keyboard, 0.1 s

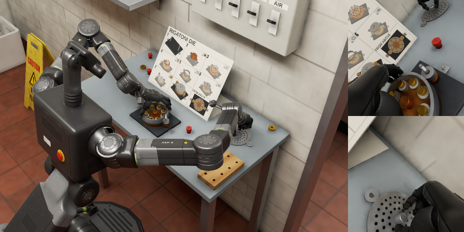R 277 1217 1253, -1 100 0, 62 0 79, 18, tips 15 24 125, 15 70 126, 6 44 74, -10 40 66, -21 39 60. L -85 1195 1349, 3 100 2, -93 4 -38, 96, tips 16 23 118, 21 -116 118, 4 -117 120, -13 -114 118, -27 -105 102. Base. Camera 1245, 0 67 74, 100 0 0

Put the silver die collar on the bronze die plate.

R> f1 x6 thumb 0 2 0 index 0 -2 0 L> r7 thumb 0 3 -2 index 0 -3 -3 middle 0 -3 -3 ring 0 -5 -3 little 0 -5 -4
